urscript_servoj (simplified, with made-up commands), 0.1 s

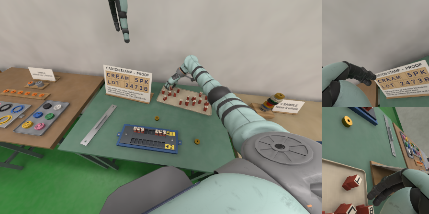R joints 57 41 -19 41 116 -102 -70, 606 -331 79, 24 0 -97, -2 100 0, 26, tips 13 20 105, 20 59 105, 6 59 106. L joints 143 31 -96 77 -101 93 -134, 462 -73 471, 0 0 -100, -100 0 0, 81, tips 13 10 103, 20 -89 104, 5 -89 105. Torso joints 297. Base. Head -23 47. Camera 104 -33 571, 58 -26 -77, -39 -92 3
right: servoj([0.9915, 0.7093, -0.3266, 0.7074, 2.0185, -1.7735, -1.2273])
right: rq_move(171)
right: set_thumb([0.013, 0.020, 0.105])
right: set_index([0.020, 0.059, 0.105])
right: set_middle([0.006, 0.059, 0.106])
left: servoj([2.5020, 0.5455, -1.6740, 1.3492, -1.7637, 1.6215, -2.3426])
left: rq_move(0)
left: set_thumb([0.013, 0.010, 0.103])
left: set_index([0.020, -0.089, 0.104])
left: set_middle([0.005, -0.089, 0.105])
set_torso([0.297])
set_base([0.000, 0.000, 0.0000])
set_head([-0.3989, 0.8163])

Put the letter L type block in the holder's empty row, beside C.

right: servoj([0.9781, 0.6946, -0.3239, 0.6853, 1.9983, -1.7430, -1.2604])
right: rq_move(169)
right: set_thumb([0.013, 0.019, 0.105])
right: set_middle([0.006, 0.060, 0.106])
left: set_middle([0.005, -0.090, 0.105])
set_base([0.000, 0.000, 0.0002])
